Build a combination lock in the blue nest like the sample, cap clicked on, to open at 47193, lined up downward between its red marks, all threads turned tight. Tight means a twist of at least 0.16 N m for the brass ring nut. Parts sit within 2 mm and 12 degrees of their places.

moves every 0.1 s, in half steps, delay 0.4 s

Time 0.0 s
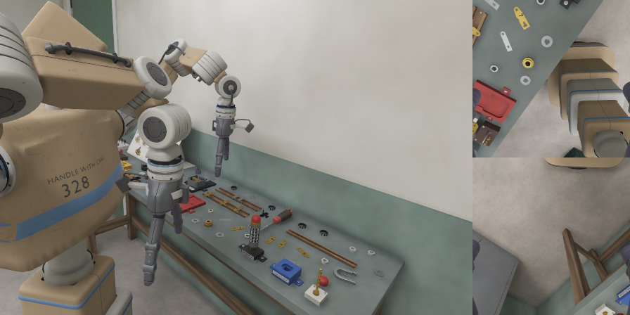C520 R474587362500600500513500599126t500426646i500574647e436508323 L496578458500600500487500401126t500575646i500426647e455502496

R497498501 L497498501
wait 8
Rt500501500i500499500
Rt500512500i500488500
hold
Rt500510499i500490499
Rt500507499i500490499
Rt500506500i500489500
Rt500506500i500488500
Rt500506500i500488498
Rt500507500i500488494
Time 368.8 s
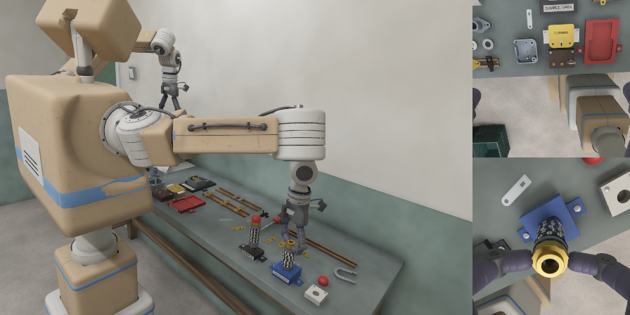C520 R547621416500600501515501401026t500478629i500520630e529530370 L437563537500600500572500431126t500575646i500426647e383492531

R498496501500618500500
R496496501500620500500
R496496501500620500500e502504506
R498496501500618500500e501490510
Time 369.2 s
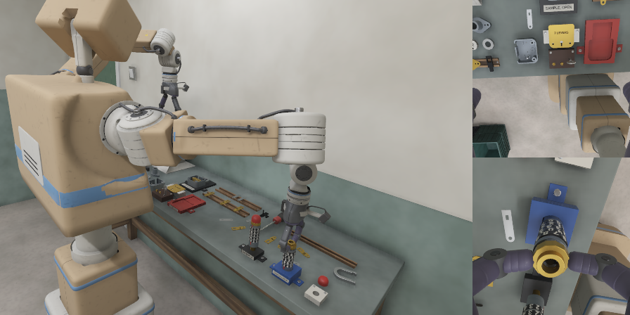C520 R547621416500600501435501424025t500478630i500520630e529532370 L437563537500600500572500431126t500575646i500426647e383492531

R498496501500618500500
R498496501500610500500
R498498499501568502500
R496496499500528500500
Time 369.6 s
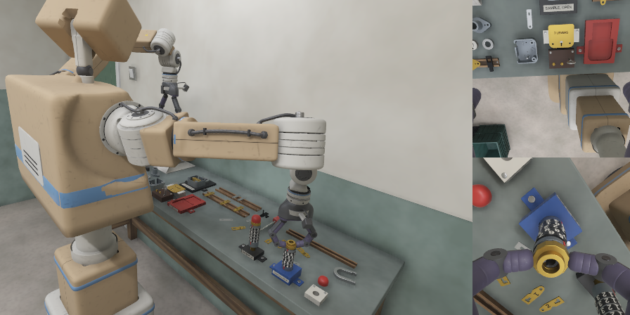C520 R547621417500600500400500500025t500478630i500520630e530533369 L437563537500600500572500431126t500575646i500426647e383492531

R496496499
R496496501500500500500
hold
R498496501500506500500t500506497i500490496
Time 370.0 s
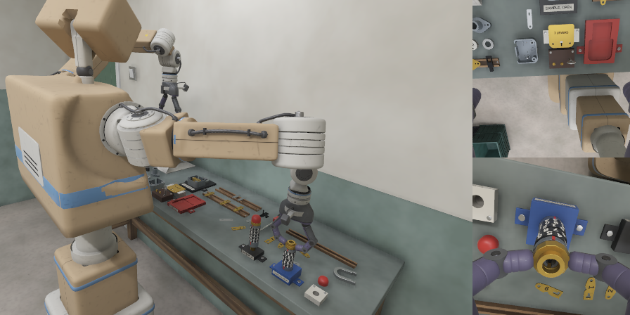C520 R548621417500600500419500559025t500479629i500520630e530533370 L437562537500600500572500431126t500575646i500426647e383492531

R498496501500546500500t500510495i500484492e502496506
R498496499500580500500t500512494i500481490
R498496499500562500500t500513494i500481490
R496496499500526500500e500496508
hold
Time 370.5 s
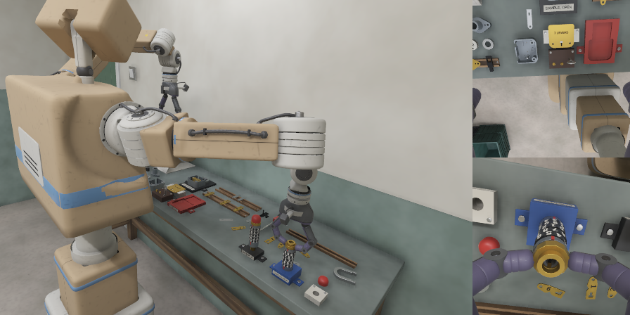C520 R548621417500600500421500561025t500479629i500520630e530533370 L437562537500600500572500431126t500575646i500426647e383492531

R496496501
hold
R498496501500506500500
R498496501500546500500
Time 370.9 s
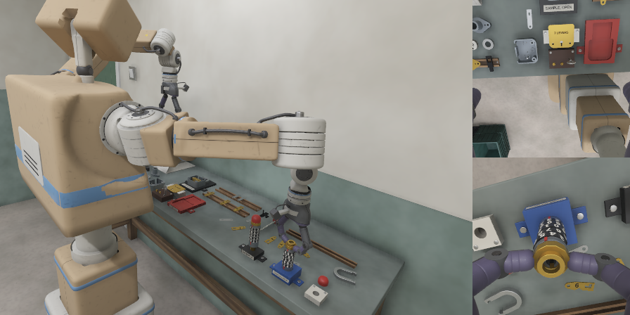C520 R548621417500600500451500587023t500479629i500520630e530533370 L437563537500600500572500431126t500575646i500426647e383492531

R498496499500582500500e501500504
R498496499500562500500
R498498501500524500500
hold
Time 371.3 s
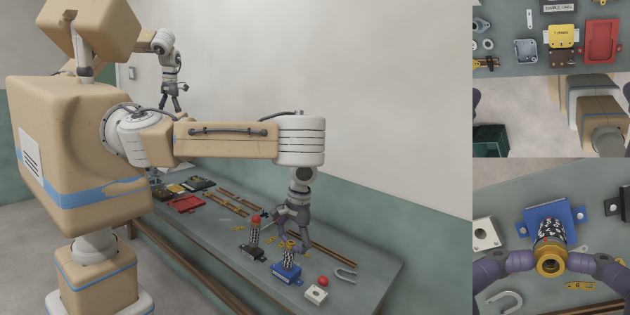C520 R548621417500600500452500588022t500480629i500519629e530533370 L437562537500600500572500431126t500575646i500426647e383492531

hold
R496496499t500512494i500482491
R496496499499524498500
R498496499500570500500
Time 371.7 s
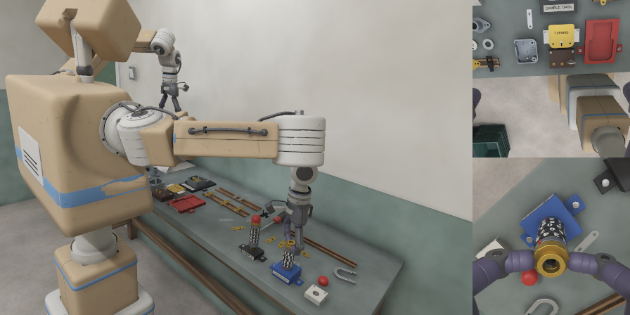C520 R548621417500600500490500600023t500480629i500520630e530533370 L437563537500600500572500430126t500575646i500426647e383492531

R498498499500578500500
R498498499500542500500
hold
hold
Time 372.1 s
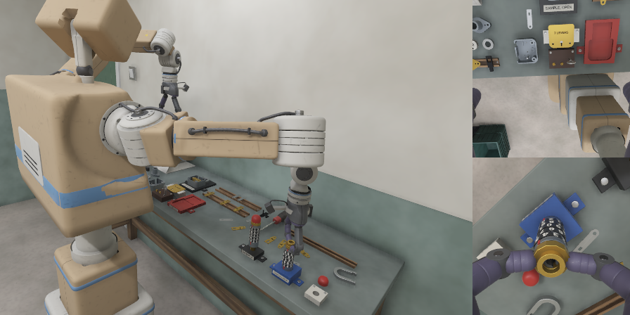C520 R548621417500600500497500600021t500481629i500519630e530533370 L437563537500600500572500431126t500575646i500426647e383492531

R498498501500546500500e501488510
R498498501500586500500
R496498499500568500500
hold
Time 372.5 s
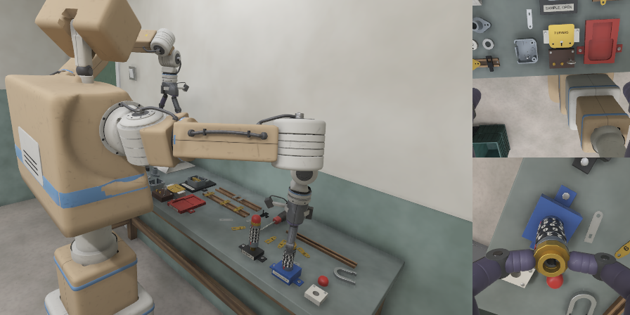C520 R548621416500600500532500595023t500480630i500520630e530534370 L437562537500600500572500431126t500575646i500426647e383492531

R498498499500504500500
hold
R498498499500504500500
R498498499500526500500
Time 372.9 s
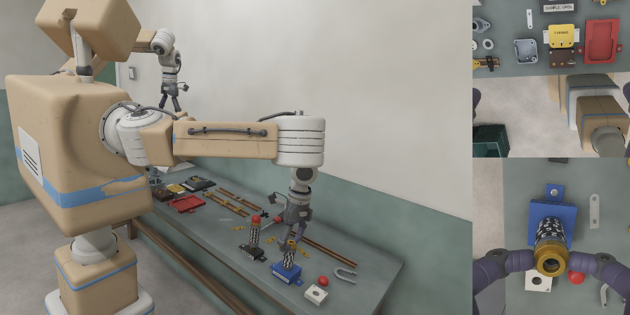C520 R548621416500600500566500575023t500480630i500520630e530533370 L437563537500600500572500431126t500575646i500426647e383492531

R498498499500548500500
R498498499500536500500
hold
hold
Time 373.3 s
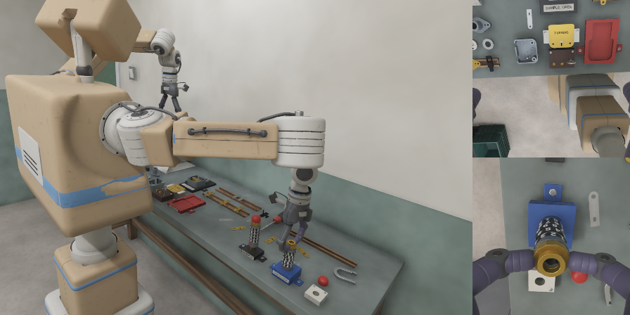C520 R548621416500600500568500573023t500480630i500520630e530533370 L437563537500600500572500431126t500575646i500426647e383492531

R496498501499524498500e501494510
R496498501500544500500
R496496501500534500500
R498496501500514500500
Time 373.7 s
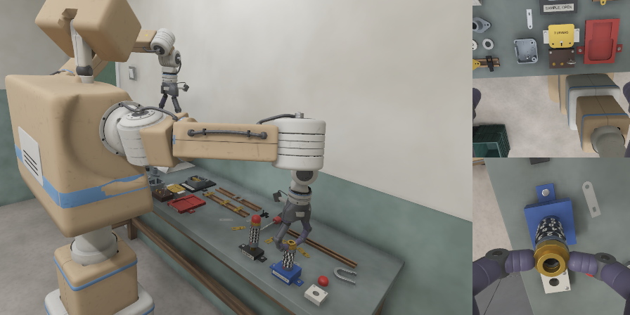C520 R548621416500600500583500556023t500480630i500520630e530534369 L437563537500600500572500431126t500575646i500426647e383492531

hold
hold
R498498501500476500500
R498498501500454500500
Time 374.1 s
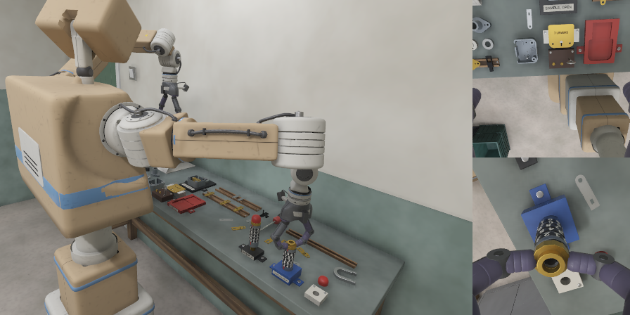C520 R548621416500600500592500538021t500481629i500519630e530533370 L437562537500600500572500431126t500575646i500426647e383492531

R496496499500464500500
R496496499
Rt500513494i500481490
hold
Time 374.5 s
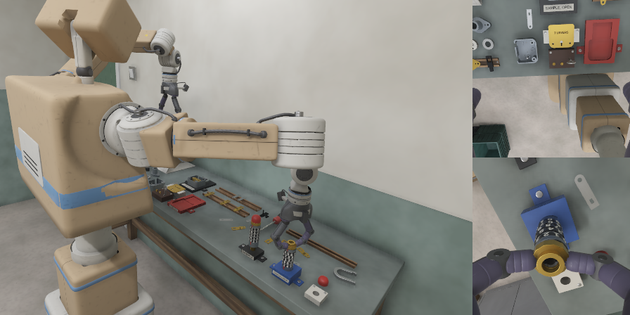C520 R548621416500600500590500543019t500481629i500517630e530533370 L437562537500600500572500431126t500575646i500426647e383492531

Rt500510495i500484492
Rt500504498i500494498
Rt500499500i500499500
Rt500497500i500501500
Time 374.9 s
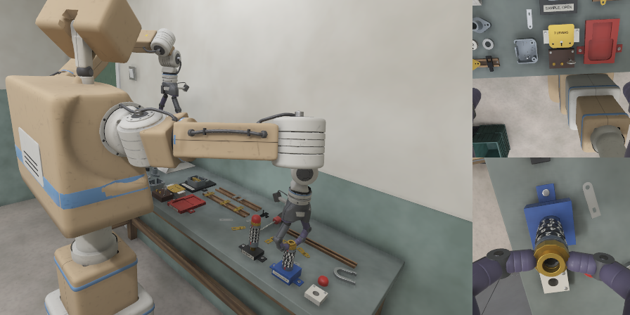C520 R548621416500600500582500557021t500481630i500519630e530533370 L437563537500600500572500431126t500575646i500426647e383492531

Rt500496499i500503499
Rt500494499i500506499
Rt500495500i500506500
Rt500498500i500504500
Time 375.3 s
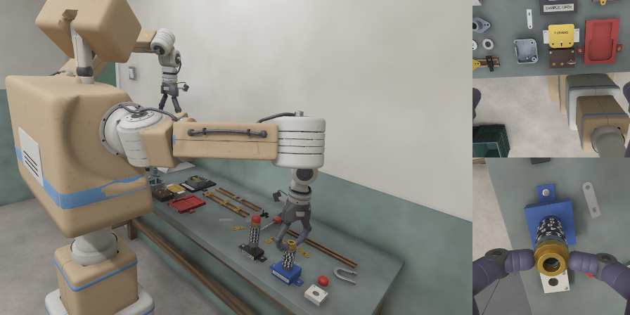C520 R548621416500600500582500557025t500479630i500521631e530533370 L437562537500600500572500431126t500575646i500426647e383492531

Ri500501500
Rt500501500
hold
hold
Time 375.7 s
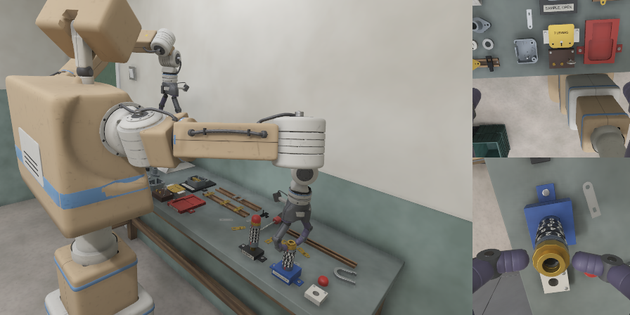C520 R548621416500600500582500557036t500473629i500526630e530533370 L437563537500600500572500431126t500575646i500426647e383492531

R498506501499506498500t500499500
R498516501499514498500
R498520501500516500500
R498516501500512500500
R498508499500508500500
hold
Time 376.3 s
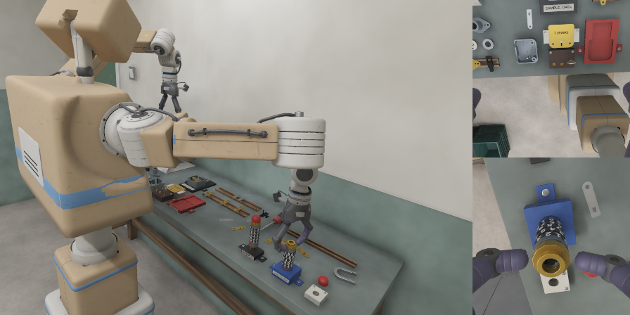C520 R548622416500600500583500555037t500473630i500527630e530533370 L437562537500600500572500431126t500575646i500426647e383492531

hold
R496496501
Rt500505500i500495500
hold
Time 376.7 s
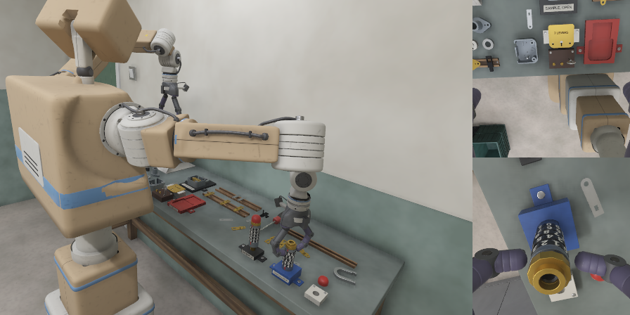C520 R548626416500600500588500547038t500472630i500527630e530535371 L437563537500600500572500431126t500575646i500426647e383492531

Rt500505500i500495500
Rt500499500i500499500
Rt500500499i500498499
Ri500498499
